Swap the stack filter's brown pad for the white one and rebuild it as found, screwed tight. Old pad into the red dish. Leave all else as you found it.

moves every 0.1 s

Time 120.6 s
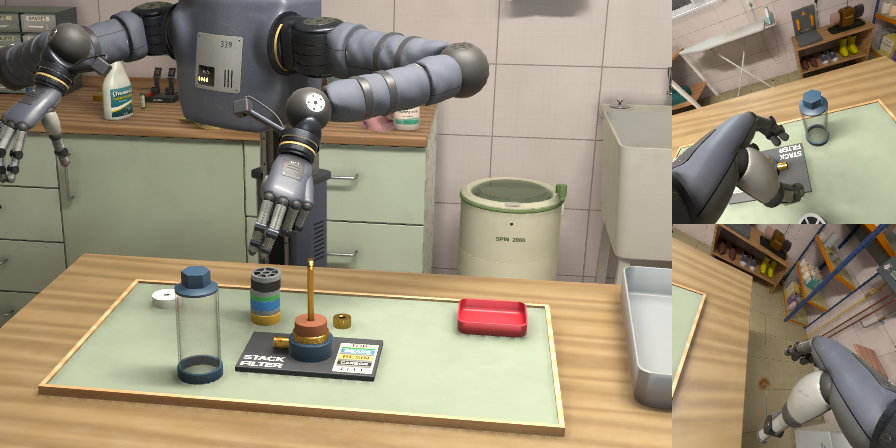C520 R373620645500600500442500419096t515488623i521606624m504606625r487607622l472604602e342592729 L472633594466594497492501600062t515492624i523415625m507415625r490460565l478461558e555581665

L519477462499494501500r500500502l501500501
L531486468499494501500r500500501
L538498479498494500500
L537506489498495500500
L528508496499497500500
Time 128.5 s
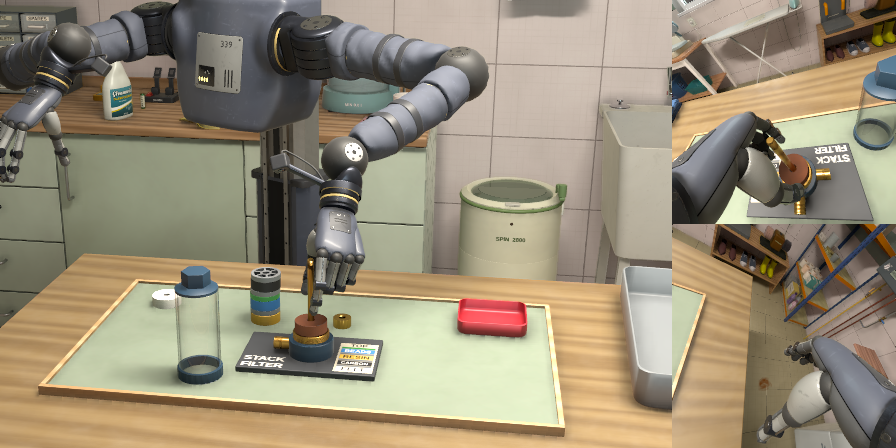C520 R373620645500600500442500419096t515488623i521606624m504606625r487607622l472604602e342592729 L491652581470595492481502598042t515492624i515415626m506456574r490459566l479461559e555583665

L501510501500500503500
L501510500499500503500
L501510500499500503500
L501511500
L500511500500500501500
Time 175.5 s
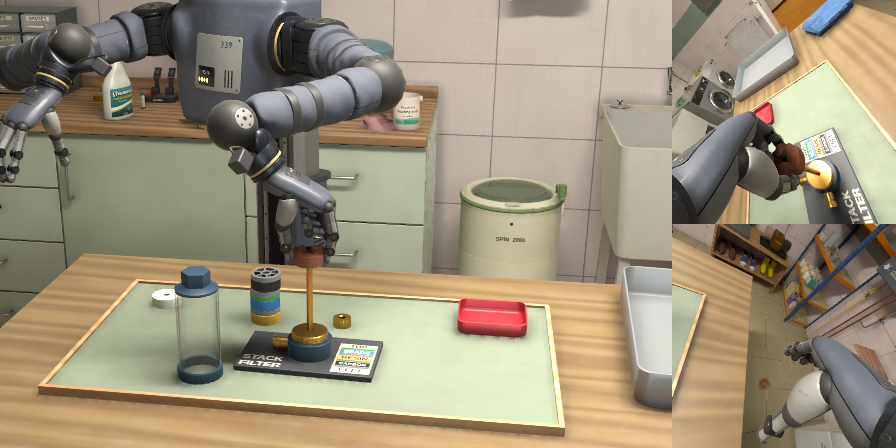C520 R373620645500600500442500419096t515488623i521606624m504606625r487607622l472604602e342592729 L491635581502600500400502496020t515478625i515431625m506456568r490458561l478460555e517583641

L500497500500481500500e484488495
Re500499500 L500497500500481500500e483488496
L500499501500481500500t499495499i501505499m500500499e483490497
L500500500500482500500e482491497
L499500500500483500500
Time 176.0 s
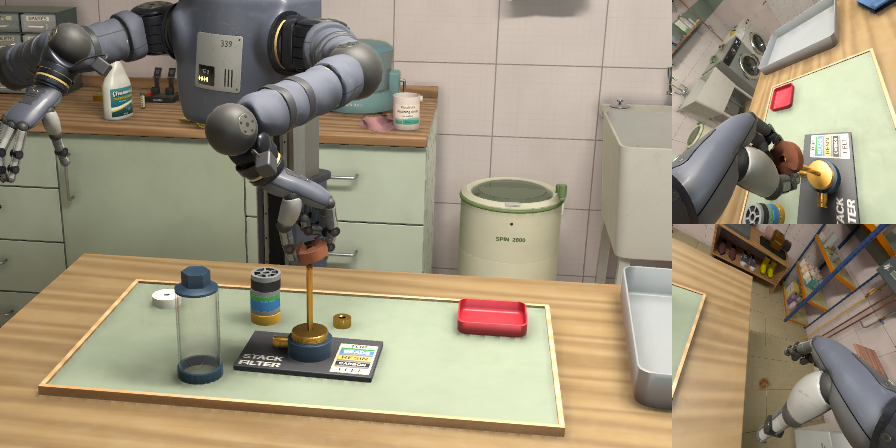C520 R373620645500600500442500419096t515488623i521606624m504606625r487607622l472604602e342592729 L491634581502600501408502462018t515477625i515432625m506456568r490458561l478460555e508577639

L500499500500485500500e484494498
L500500501500490500500
L500499500500494500500
hold
hold
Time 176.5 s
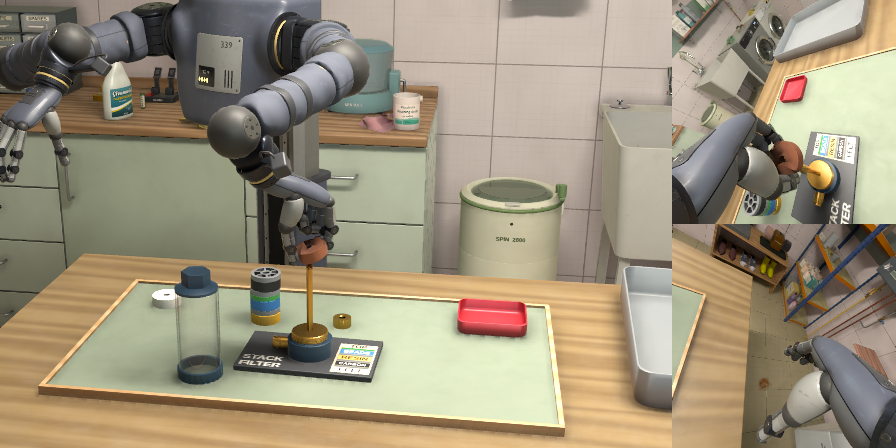C520 R373620645500600500442500419096t515488623i521606624m504606625r487607622l472604602e342592729 L491634581502600501414502449018t515477625i515432625m506456567r490458561l478460555e502576638

hold
L500497501t500496499i500503499m500500501
L500495501i500502500e500494500
L500494501t500497499m500500502r500501501l501500501e500494500
L500495500t500497500m500500502e499493501
L500494500t500498500r500501502
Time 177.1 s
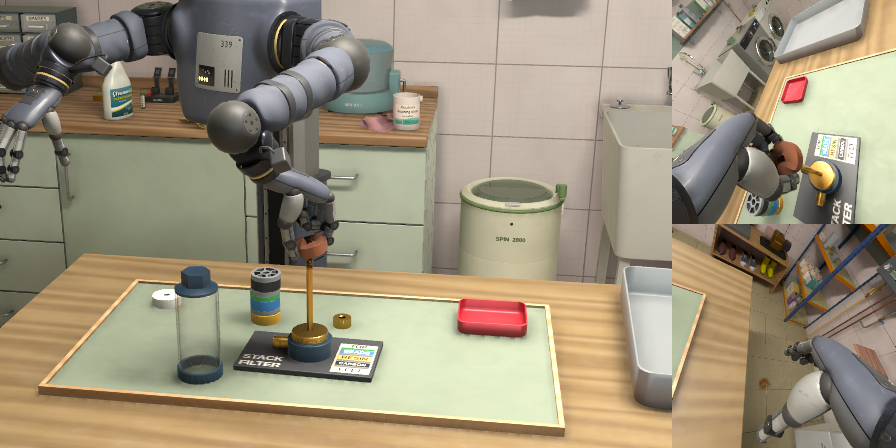C520 R373620645500600500442500419096t515488623i521606624m504606625r487607622l472604602e342592729 L491632581502600501414502449019t515477624i515431625m507457569r490459561l479460556e502574638

L500492500i500503500m500500502l500500501
L500486500e499488502
L502479501r500500501l500501501e500483502
L508478504500503500500e512481505
L518482508500507500500i500503499m500500501e527483507
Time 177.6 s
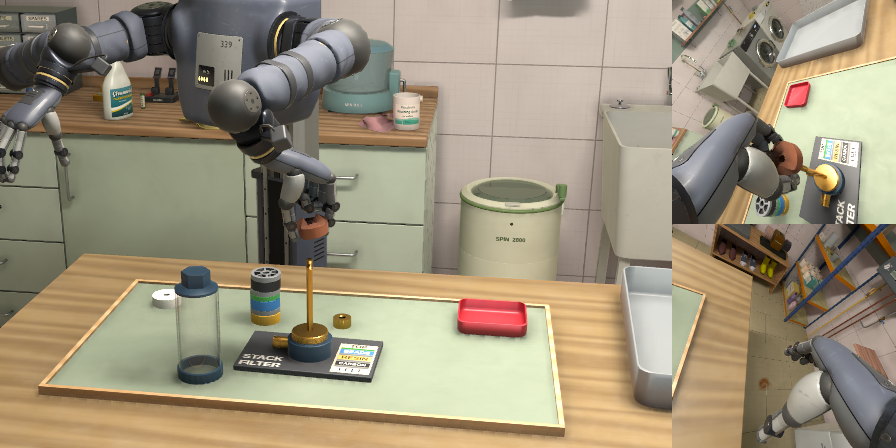C520 R373620645500600500442500419096t515488623i521606624m504606625r487607622l472604602e342592729 L492624582502600501413502451020t515478625i515430626m507457571r490460563l478461557e504567639

L530490512500512500500e543485512
L538498515500516500500e554493517
L541505517500518500500e555499519
L540510517500519500500e553506522
L537515517501519500500r500500501l501500501
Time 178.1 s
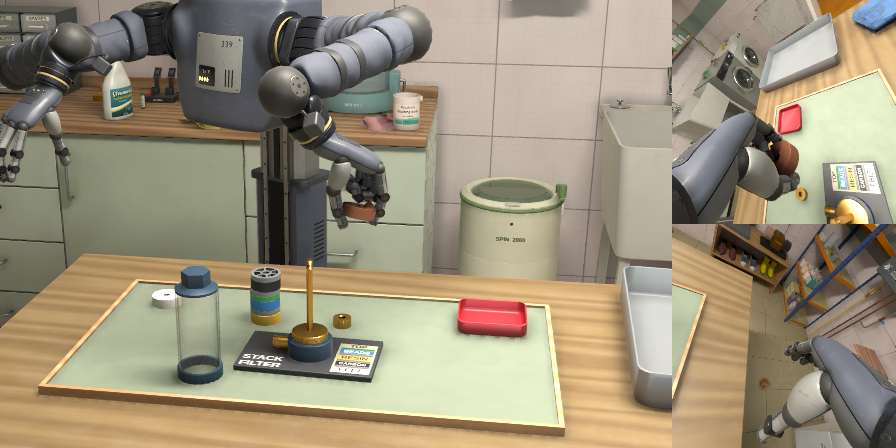C520 R373620645500600500442500418096t515488623i521606624m504606625r487607622l472604602e342592729 L511624589502600500403502478019t515478624i515431625m507457572r490460563l478461557e531564648

L536520516501518500500
L535523515500518500500
L535524515500518500500e541530529
L536524515500518500500
L537524515500518499500
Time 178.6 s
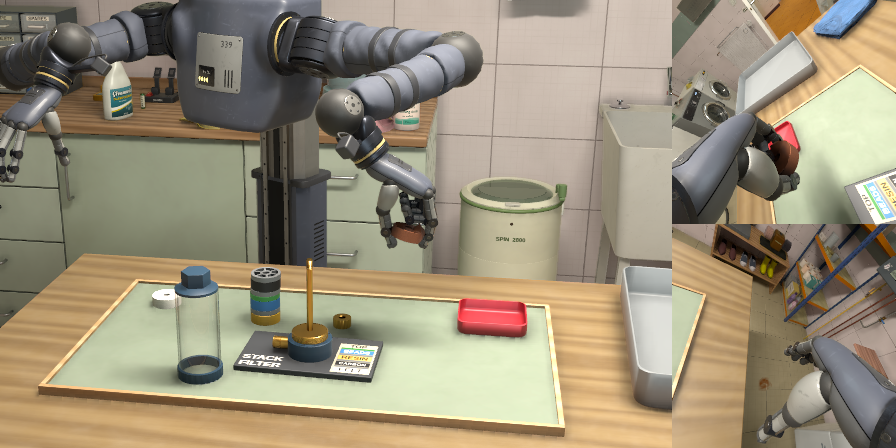C520 R373620645500600500442500419096t515488623i521606624m504606625r487607622l472604602e342592729 L531636597502600500401502512019t515478624i515431625m507457572r490460564l479461558e553577663

L535524515500518500500
L535524515500518500500e529520541
L536524515499518500500e526519545
L537523516499518500500e522516545
L535524515500519500500e518515544
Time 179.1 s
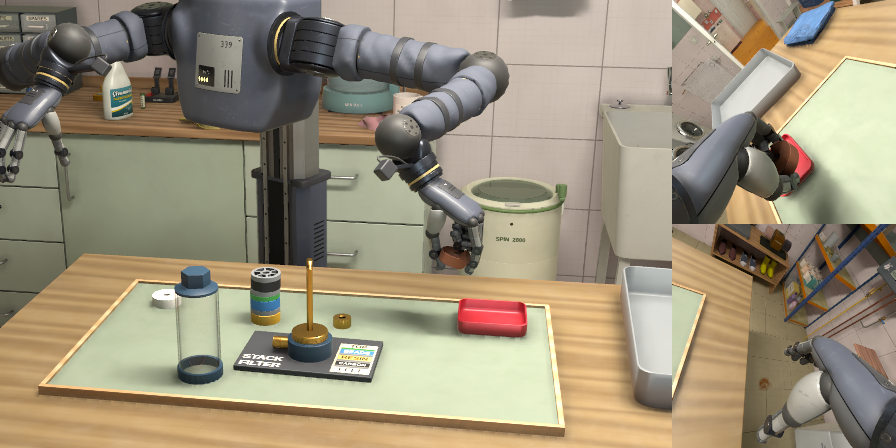C520 R373620645500600500442500418096t515488623i521606624m504606625r487607622l472604602e342592729 L550649605502600499410502544019t515478624i515431625m507457572r490460564l479461558e568589686

L535524515500518500500
L532522513500516500500
L527518511500514500500
L519512508499510500500
L511507506499506500500
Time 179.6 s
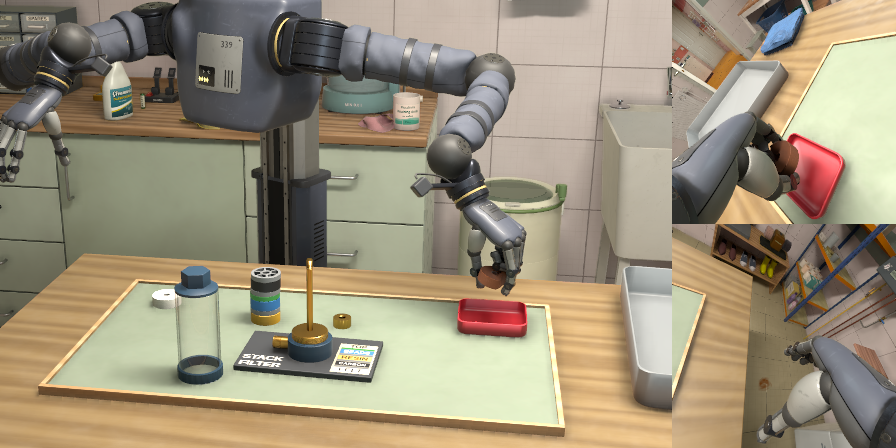C520 R373620645500600500442500419096t515488623i521606624m504606625r487607622l472604602e342592729 L565660612501600499426502568019t515478624i515431625m507457572r490460564l479461558e573592704

L504503503
L501501501
hold
hold
L499504499
L498509499
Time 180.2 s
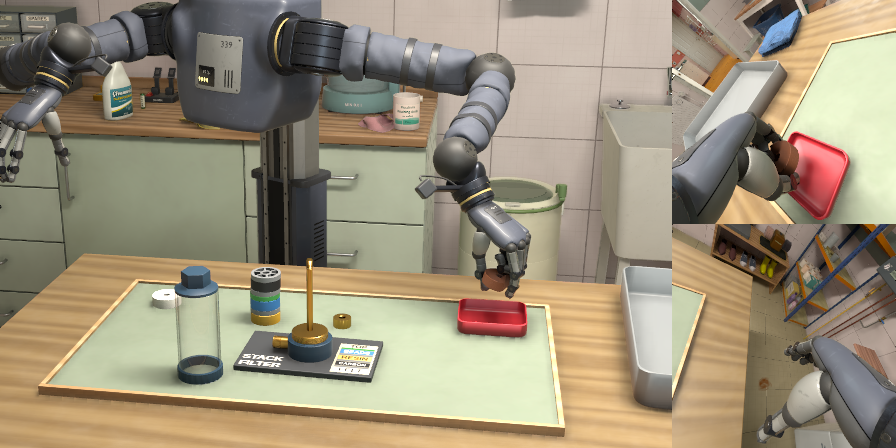C520 R373620645500600500442500419096t515488623i521606624m504606625r487607622l472604602e342592729 L567661612501600498428502569019t515478624i515431625m507457572r490460564l479461558e574592705

L498516499
L498520498
L498519499e498504494
L498515499
L499512500
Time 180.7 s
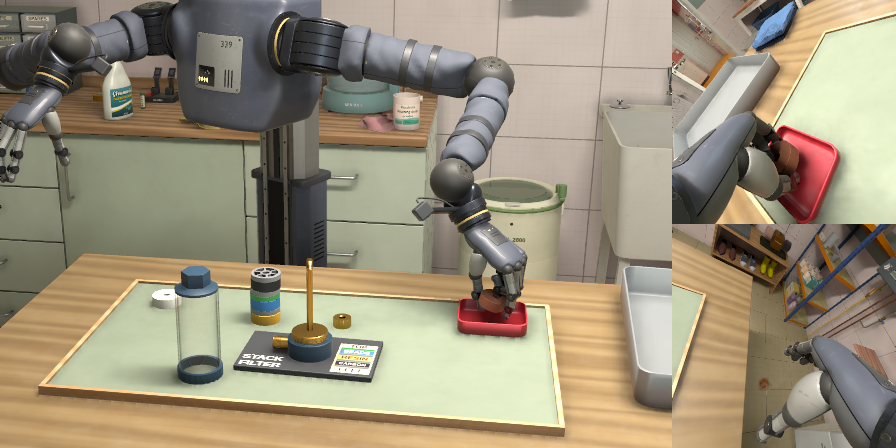C520 R373620645500600500442500418096t515488623i521606624m504606625r487607622l472604602e342592729 L566670612502600499428502569019t515478624i515431625m507457572r490460564l479461558e573593701

L499508500
L500504501
hold
hold
L500500500t500498500i501502500
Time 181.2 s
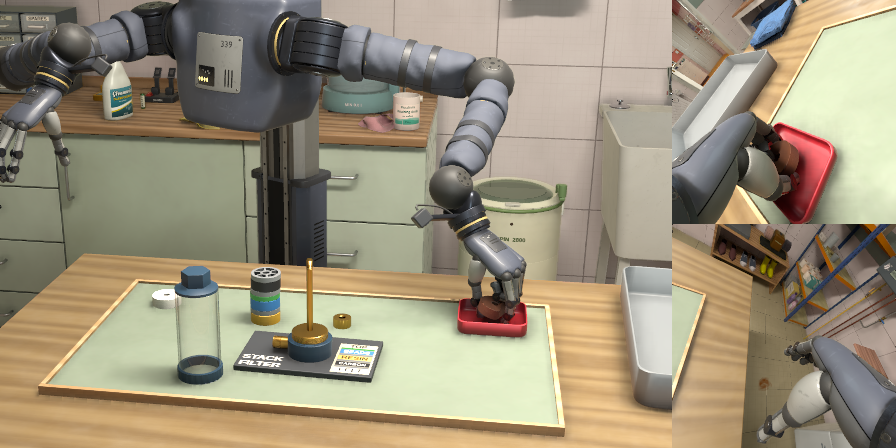C520 R373620645500600500442500419096t515488623i521606624m504606625r487607622l472604602e342592729 L565673612501600498428502569019t515477624i515431625m507457572r490460564l479461558e572593700

Lt500499500i500501500
L500500500500499500500t500501500i500499500
Lt500502500i499498500
L500500500500500500500t500504500i500496500
L500500500500501500500t500505500i500496500
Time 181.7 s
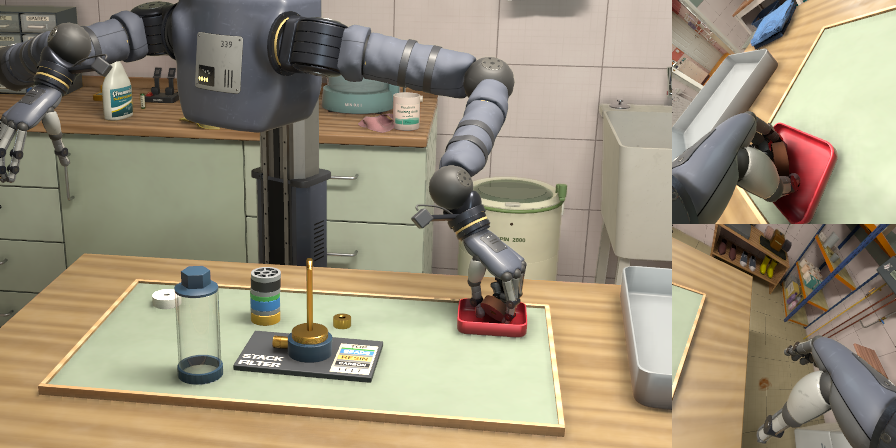C520 R373620645500600500442500419096t515488623i521606624m504606625r487607622l472604602e342592729 L565673611501600498427502569023t515480625i515427625m507457572r490460564l479461558e572593700

Lt500511500i500490500m500500501r500500501l500500501
Lt501511500m500500502
Lt501510499r500500501
Lt500503500
L499499501t500498500
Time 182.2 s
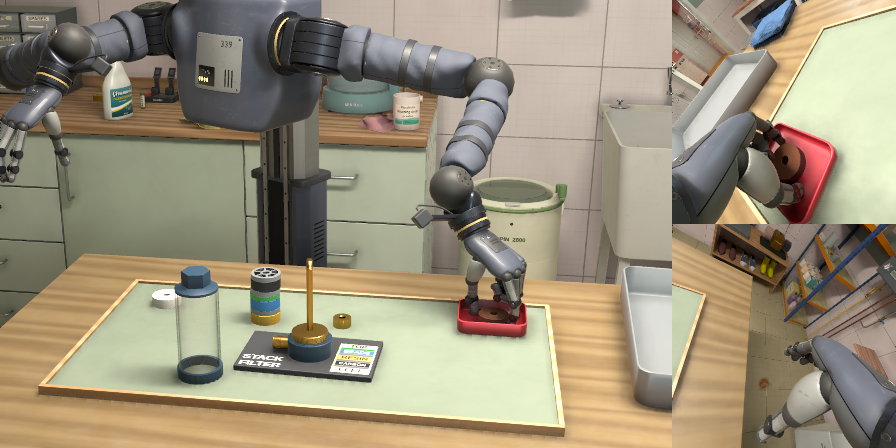C520 R373620645500600500442500419096t515488623i521606624m504606625r487607622l472604602e342592729 L565673611501600498428502569039t515492624i515419625m507457574r490460565l479461559e572593700

L499494501
L500487500t500501500i500496500
L498478500500501500500m500500501
L493472500500502500500r500500501
L479474500500505501500e501500505
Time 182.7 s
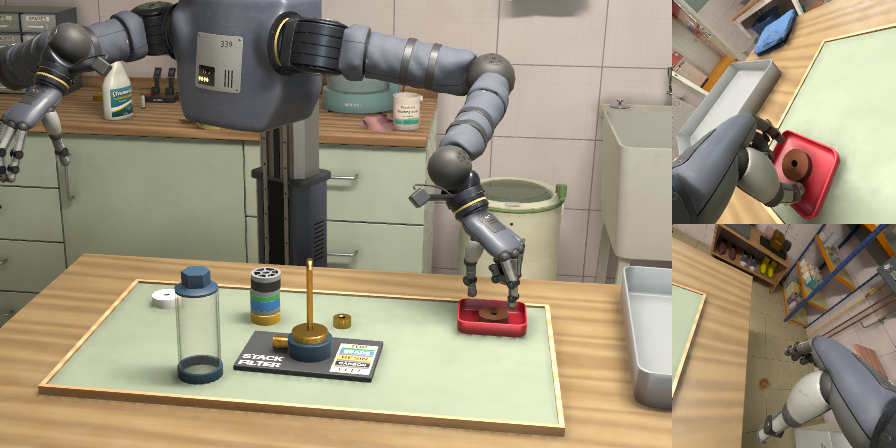C520 R373620645500600500442500419096t515488623i521606624m504606625r487607622l472604602e342592729 L563663612501600498429502571041t515492624i515415625m507457574r490460566l479461559e573592703

L463480500500508503500e500501500
L453484500499511504500e499500496
L449486499499512504500e499498493
L447486499500512504500e497499487
L447486500500512504500
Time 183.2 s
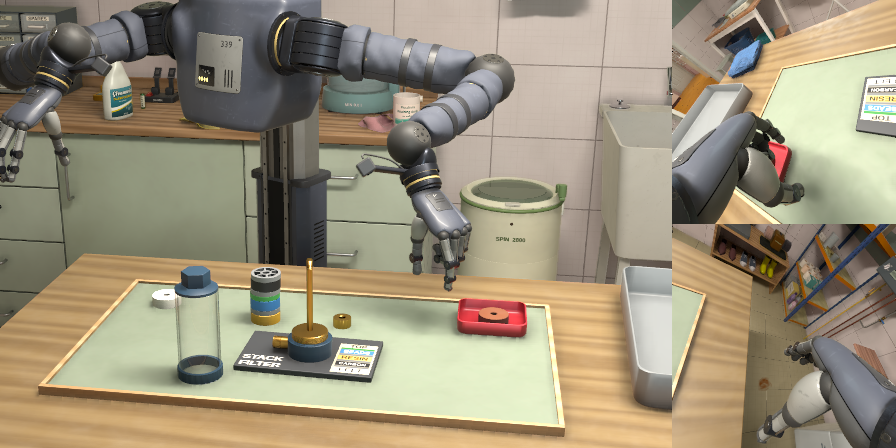C520 R373620645500600500442500419096t515488623i521606624m504606625r487607622l472604602e342592729 L537654611494600498445499584041t515492624i515415625m507457574r490460566l479461559e572592700

L447486500499513504500
L447486500499513504500
L447486499499513504500
L447486499500512504500
L447486499500512504500e489496473
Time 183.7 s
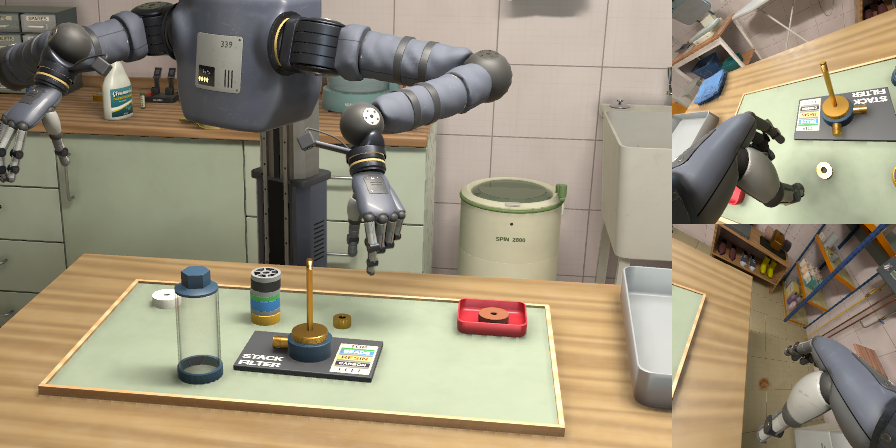C520 R373620645500600500442500419096t515488623i521606624m504606625r487607622l472604602e342592729 L508647611487599499466497594041t515492624i515415625m507457574r490460566l479461559e569588688

L447486499499512504500
L448487500499512504500
L448488501499513505500
L447489501499513505500
L446492503499513504500
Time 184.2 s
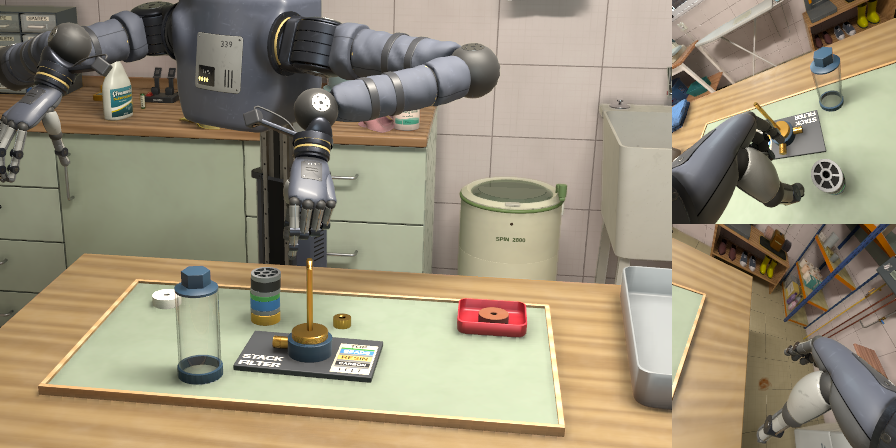C520 R373620645500600500442500419096t515488623i521606624m504606625r487607622l472604602e342592729 L479640611479598501489497599041t515492624i515415625m507457574r490460566l479461559e561583672

L446498506500514504500
L447504509500514505500
L449510513499514505500
L452516516499514505500e474492476
L456522519499514505500e472494477
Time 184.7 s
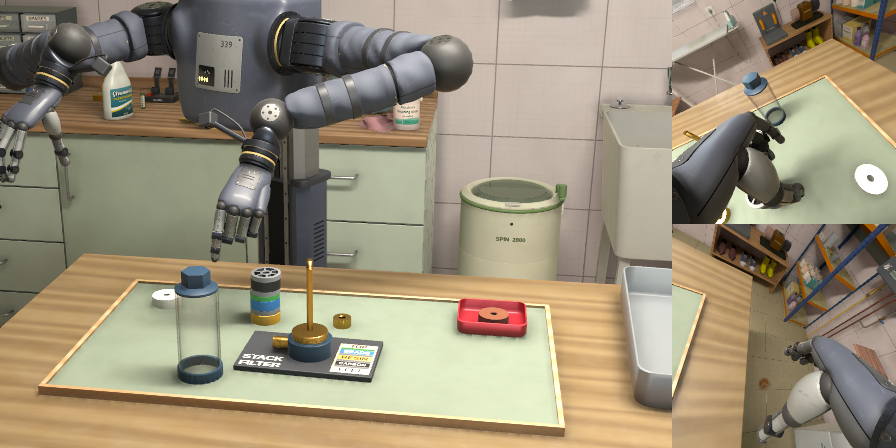C520 R373620645500600500442500419096t515488623i521606624m504606625r487607622l472604602e342592729 L451645618473596506516498599041t515492624i515415625m507457574r490460566l479461559e547577657

L459526521499513505500
L462531523499513504500
L465533524499513504500
L469532522499511504500
L474528519499509504500
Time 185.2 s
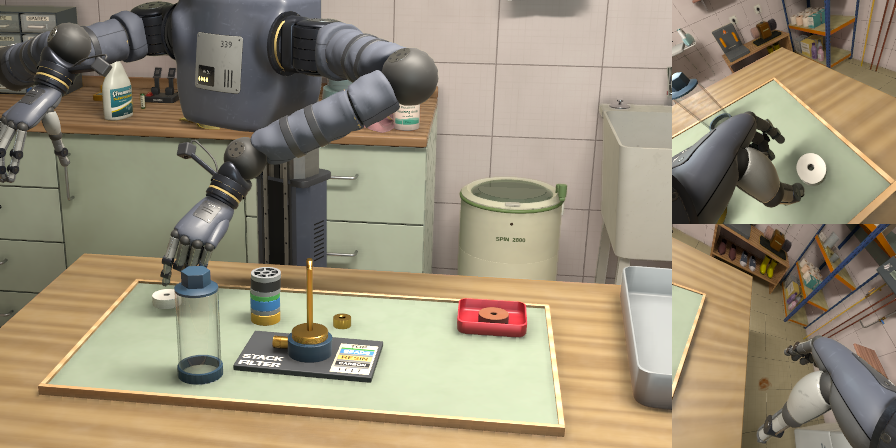C520 R373620645500600500442500419096t515488623i521606624m504606625r487607622l472604602e342592729 L432662630468594511538502593041t515492624i515415625m507457574r490460566l479461559e531581647

L481519514500507503500e482511492
L488511509500505502500e488505495
L495505504
hold
hold
hold
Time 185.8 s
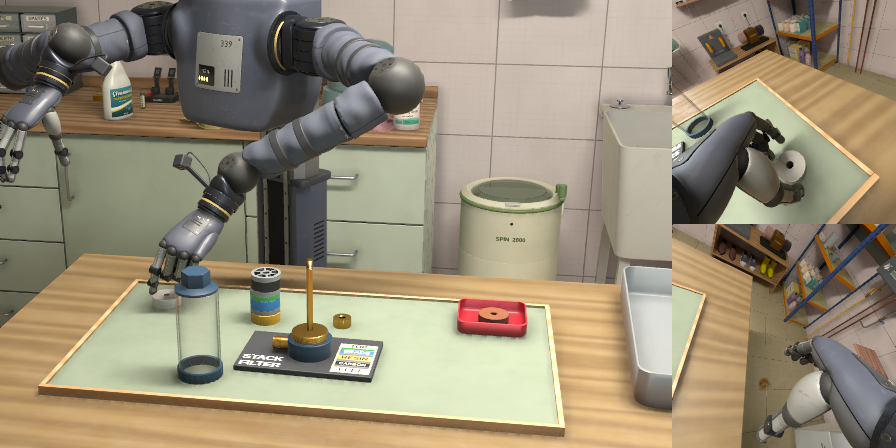C520 R373620645500600500442500418096t515488623i521606624m504606625r487607622l472604602e342592729 L428666633466593513543503590041t515492624i515415625m507457574r490460566l479461559e526584644

hold
L500502500
L500506499
L499512499
L499515499t500497500i500503500
